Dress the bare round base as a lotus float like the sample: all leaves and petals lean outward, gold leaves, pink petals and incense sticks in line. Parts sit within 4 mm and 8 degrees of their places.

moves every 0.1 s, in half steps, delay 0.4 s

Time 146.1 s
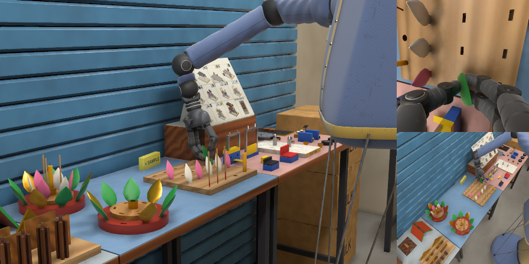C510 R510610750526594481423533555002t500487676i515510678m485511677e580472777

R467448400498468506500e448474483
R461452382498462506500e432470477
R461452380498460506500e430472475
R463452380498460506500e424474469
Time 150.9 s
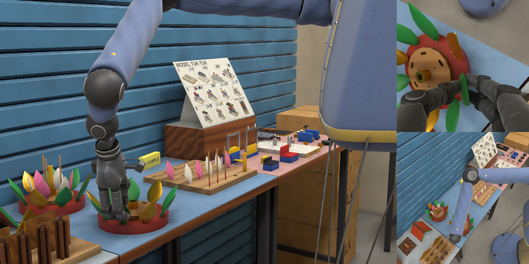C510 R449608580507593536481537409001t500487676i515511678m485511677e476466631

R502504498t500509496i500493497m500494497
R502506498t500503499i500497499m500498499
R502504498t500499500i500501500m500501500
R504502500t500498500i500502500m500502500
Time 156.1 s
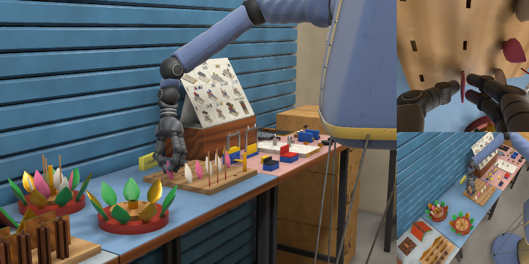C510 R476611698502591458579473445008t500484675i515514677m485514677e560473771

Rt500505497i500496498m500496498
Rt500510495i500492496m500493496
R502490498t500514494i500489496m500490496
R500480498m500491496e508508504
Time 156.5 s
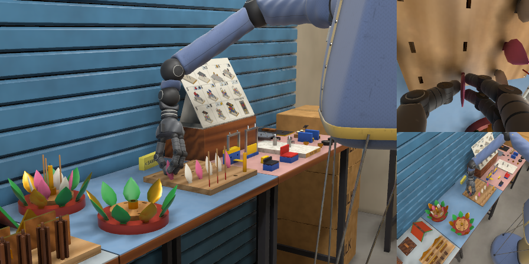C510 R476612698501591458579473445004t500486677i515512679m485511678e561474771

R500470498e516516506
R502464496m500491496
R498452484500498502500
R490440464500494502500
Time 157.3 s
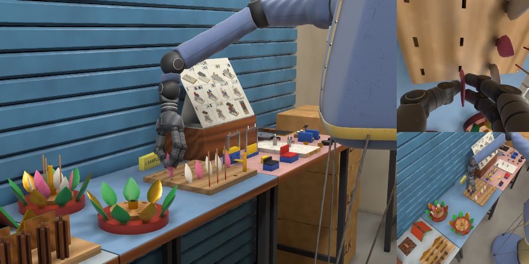C510 R476604697501591458579474445002t500487676i515511678m485510678e565475772

R459462382496476506500e413490449
R459474380496476506500e409494443
R457488379494478508500e411500439
R454496377494478508500
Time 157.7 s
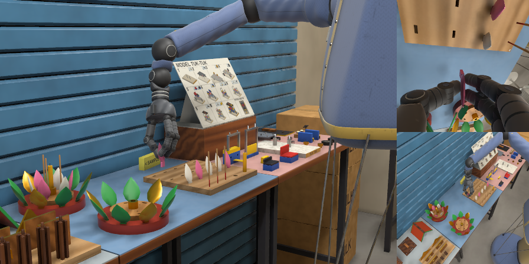C510 R467590676503590457587476457002t500487676i515511678m485510678e548468765

R456506377494478508500
R458514376496478508500
R457524381496478508500e415522421
R459532382494480508500e419522417
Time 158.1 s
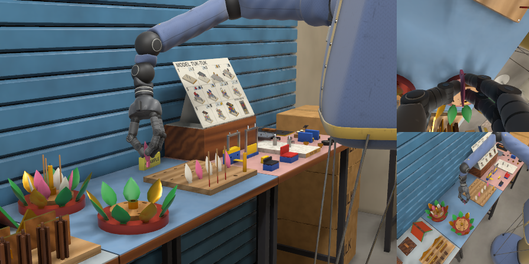C510 R459586654506589456593479471002t500487676i515511678m485510678e533467755

R463534394494482508500
R467532410496484508500
R481536440498490506500
R490530468498496504500
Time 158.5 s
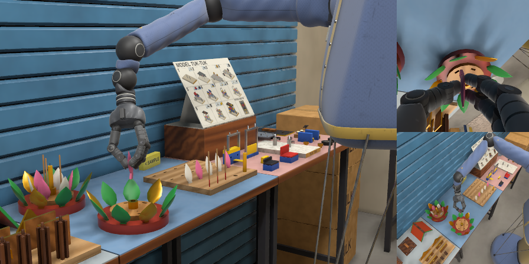C510 R449590628510588454598483488002t500487676i515511678m485510678e514470738

R498518490
R502504496500500502500
hold
R502498498
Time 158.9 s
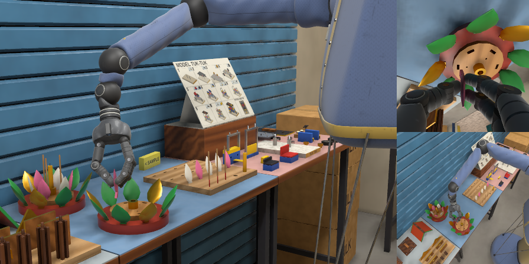C510 R441598609512587453599487501002t500487676i515511678m485510678e500477722

hold
hold
R502506498502498502500
R502512498504498502500
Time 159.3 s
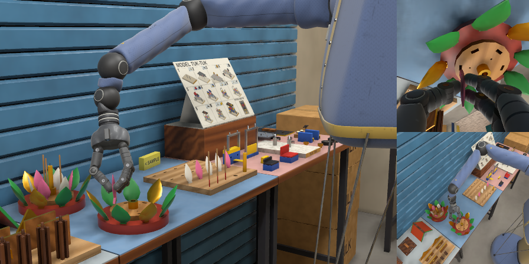C510 R441600608511587453599488501002t500487676i515511678m485510678e500477721

R502512498
R502508498
R504504500
R504500502502500500500
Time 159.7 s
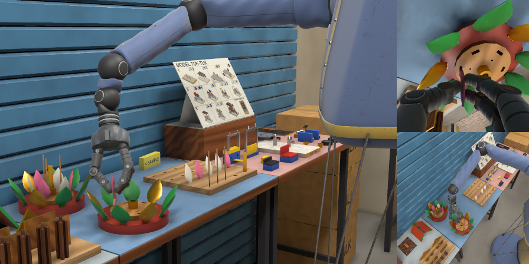C510 R441602608511588454599488502002t500487676i515511678m485510678e500478721

R500500498508500492500
R494502490516500486500
R490506484520500482500
R488506484520500482500
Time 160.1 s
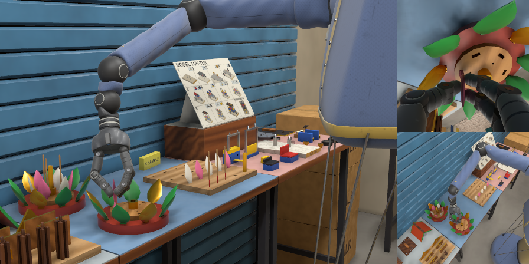C510 R441603609511588455599488502002t500487676i515511678m485510678e499478720

R494504490514500488500
hold
hold
hold
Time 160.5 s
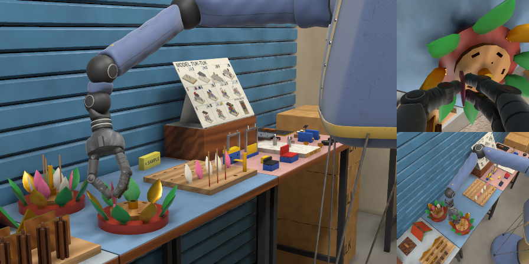C510 R440604607520591463598478500002t500487676i515511678m485510678e493476711

R502500498
R500504496t500509496i500492497m500493497
R502504496t500503499i500497499m500498499
R502504498t500499500i500501500m500501500
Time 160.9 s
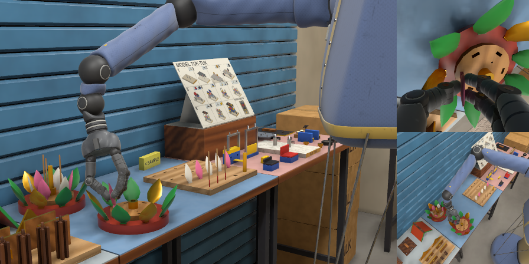C510 R440605607524591467597474499001t500487676i515511678m485510678e490475704

Rt500498500i500502500m500502500
Rt500497500i500503500m500503500
Rt500496500i500504500m500504500
Rt500493500i500507500m500507500
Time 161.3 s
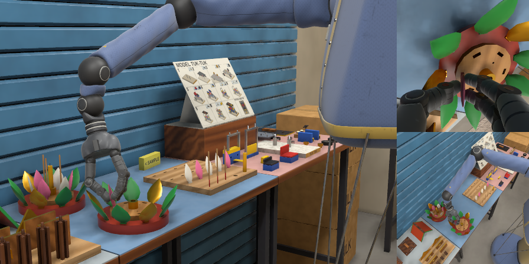C510 R439606607524591467597474499003t500486676i515511678m485511678e490476704

Rt500496500
hold
R502496498
R500490498m500501500
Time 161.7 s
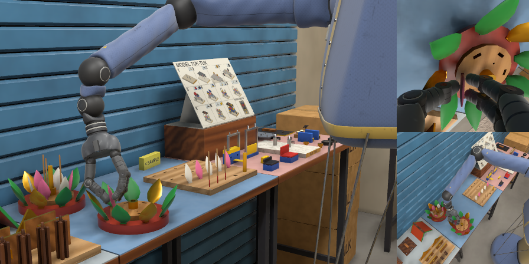C510 R439606607524591467597474499010t500482676i515515678m485514678e490476704

R498480498500500502500
R496468498
R496458498500500504500
R492454498500500504500
